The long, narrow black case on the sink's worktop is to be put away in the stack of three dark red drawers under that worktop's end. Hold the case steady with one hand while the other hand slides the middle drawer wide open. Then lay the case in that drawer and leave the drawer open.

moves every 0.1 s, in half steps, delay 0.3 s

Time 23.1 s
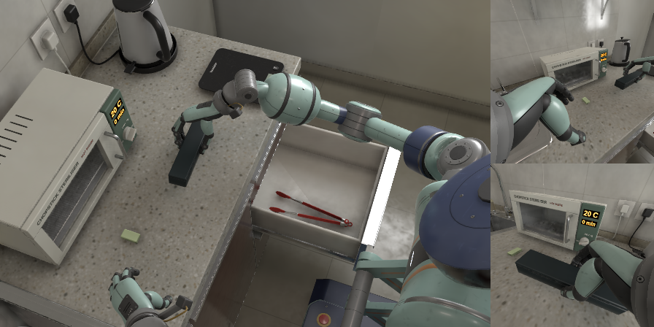C557 R450778441475588460405485526040t517519624i520574625m504573624r487573622e561776454 L435756340515588546582515444070t515496624i521411625m504410626r488410622e490737232

R580496504502508488500
R552498501500504492500t500540485i500479495
R525498501499502496500
hold
hold
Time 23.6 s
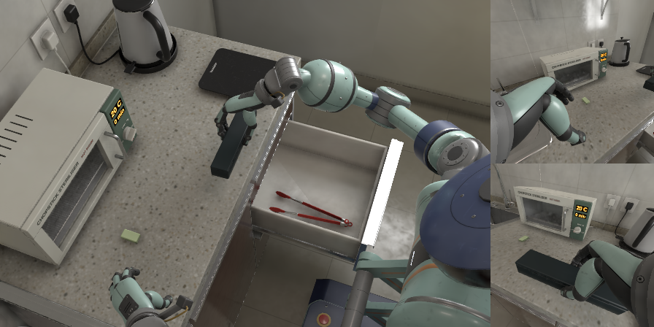C557 R478773442482591462405495532040t517519624i520574625m504573624r487573622e580775463 L436756340515588546582515444070t515496624i521411625m504410626r488410622e490737232

R506500500
R528504498501504496500t499540485r501494499
R555510498502508492500
R582516498504512489500
R603524498505518483500
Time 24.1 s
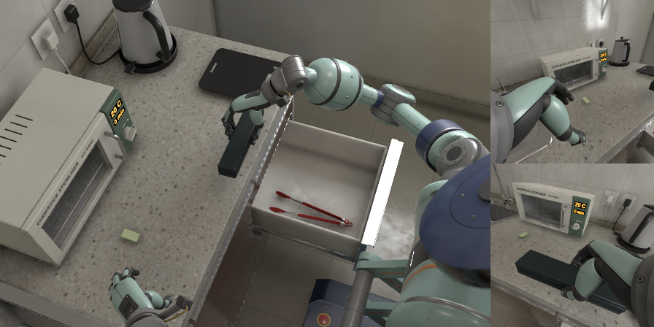C557 R481773442484591462406497533040t516519624i520574625m504573624r487573622e582775464 L435756340515588546582515444070t515496624i521411625m504410626r488410622e490737232

R613538501507524477500e576478517
R611550507506530473500
R600566514505536470500
R590578521506540468500
R575586529508544473500
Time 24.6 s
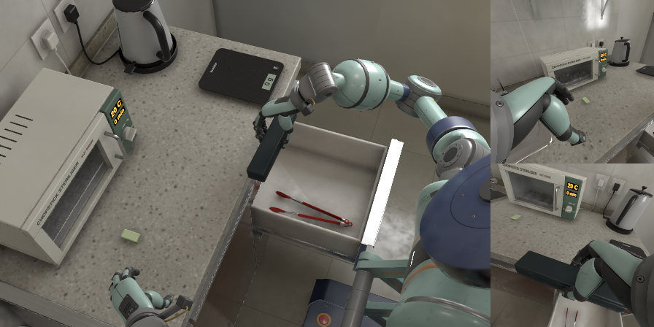C557 R500778442490594467410505544040t515518624i521573625m504574624r488574622e601771468 L436756340515588546582515444070t515496624i521411625m504410626r488410622e490737232

R563590532511548478500
R559592533514550483500
R555590534516548490500
R553588533520548498500
R553586533522548505500
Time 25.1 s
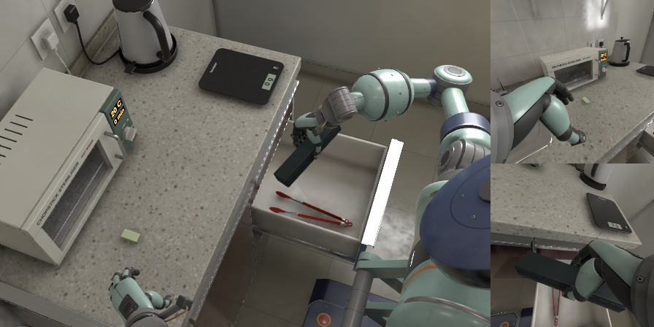C557 R525801449504597475439522576040t515518624i521573625m504574624r488574622e617766469 L436756340515588546582515444070t515496624i521411625m504410626r488410622e490737232

R551586532522548509500
R551588532525546514500
R548590536526542518500
R544596541527542521500
R534600546524538524500
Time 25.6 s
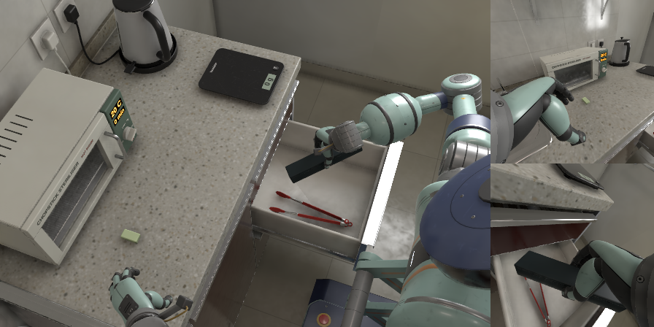C557 R537825458496600491479508598040t515518624i521573625m504574624r488574622e625771465 L436756340515588546582515444070t515496624i521411625m504410626r488410622e490737232

R522606551521534525500e499574449
R508608555518530524500e482576449
R493608556513526525500e465578445
R479608556509522524500e447578446
R465604552509516519500e427574450
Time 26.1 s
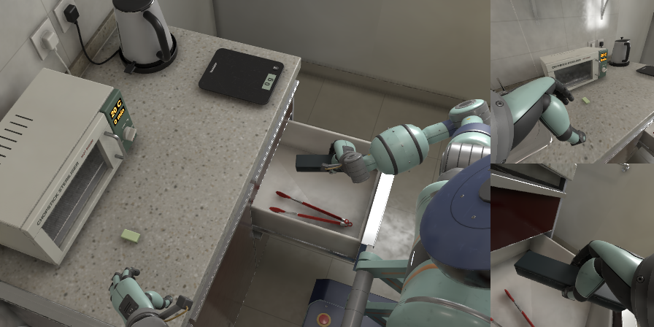C557 R546852471477596517517487598040t515518624i521573625m504574624r488574622e632785454 L436756340515588546582515444070t515496624i521411625m504410626r488410622e490737232

R457596545506510514500e415566457
R453584536503506511500e407552463
R454572528
R454562519
R464554514
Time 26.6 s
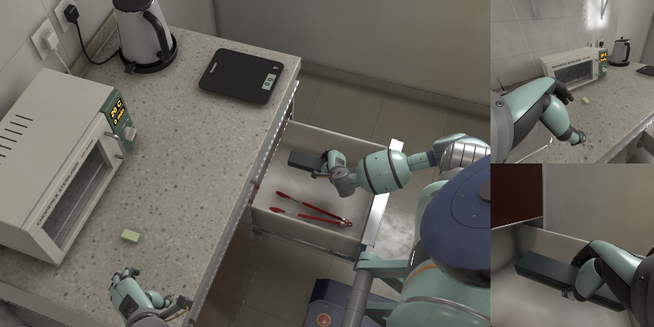C557 R540881486465589530537483591040t514518624i521573625m504574624r488574622e621803441 L436756340515588546582515444070t515496624i521411625m504410626r488410622e490737232

R472544508
R484532505
R491520503
R496508501
hold
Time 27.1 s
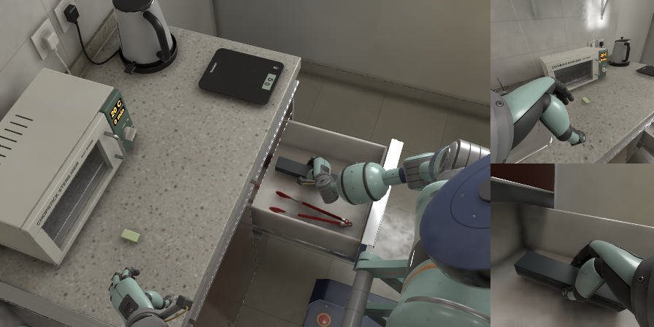C557 R530899491463588531538484591040t514518624i521573625m504574624r488574622e601810434 L435756340515588546582515444070t515496624i521411625m504410626r488410622e490737232

R501504498
hold
hold
R501502498t501531491i500484497m501492499r500495499
R501500498t500511498i500495499m500497500r500498500
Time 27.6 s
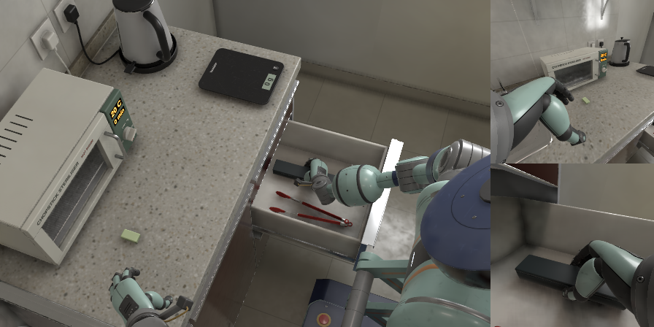C557 R528901492463588531538484591040t514519624i521573625m503574624r488574622e597811432 L436756340515588546582515444070t515496624i521411625m504410626r488410622e490737232

Rt500499500i500500499m499500500r500501500
R501498498i500500499m500500499
R501496498i500500501m500501500r500501500
Rt499500500i500500501m500501500r500501500
R502494499t500498500i500502500m500503500r500503500
R502492499t500494499i500506499m500506500r500506500
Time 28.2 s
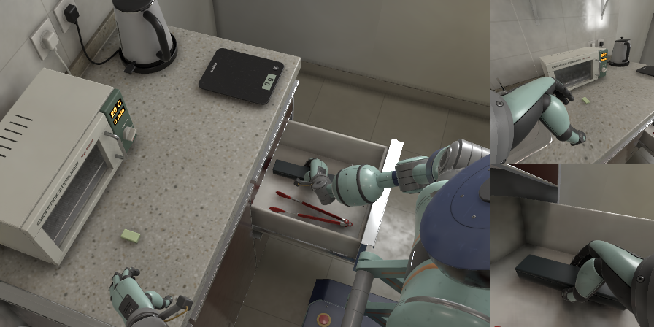C557 R528901492463588530538484591045t514516624i521575625m503575625r488575622e598811432 L436756340515588546582515444070t515496624i521411625m504410626r488410622e490737232

Rt501491499i500511499m500510500r500509500
R500492500t501492500i500513500m501511501r500510500
R502480501t501493501m501510501r500509500
R502464499i500503500m500505500r500504500
R508444494t500499500i500499500m500501500e526488523
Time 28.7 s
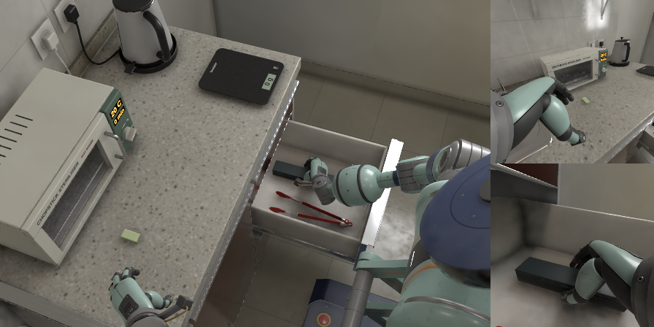C557 R528900492463588531538484591057t514510624i521583625m503582625r488582622e598811433 L436756340515588546582515444070t515496624i521411625m504410626r488410622e490737232

R512426489i500498500m500499500
R517412486
R520400483m500499500
R522394484e544466534
R520392483e535464536
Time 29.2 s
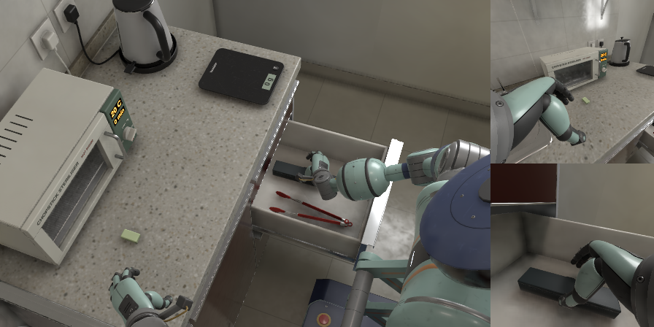C557 R529889491463588531539484591071t515504624i521590625m504590625r488590622e607808437 L436756340515588546582515444070t515496624i521411625m504410626r488410622e490737232

R520392483500502500500e528464532
R522392484e524464530
R521398486
R519408487
R514424490
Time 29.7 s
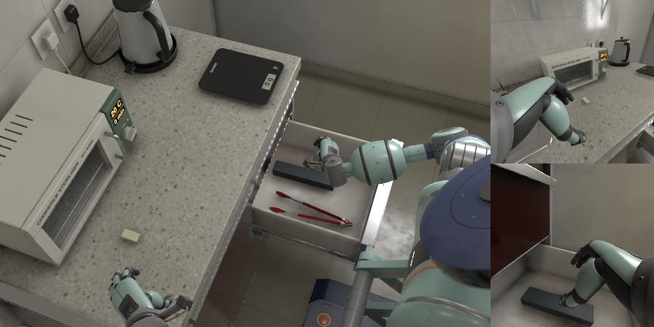C557 R534864487463588531538484591071t515504624i521589625m504590625r488590622e622798447 L436756340515588546582515444070t515496624i521411625m504410626r488410622e490737232

R511444491
R508470494
R504490499
hold
hold
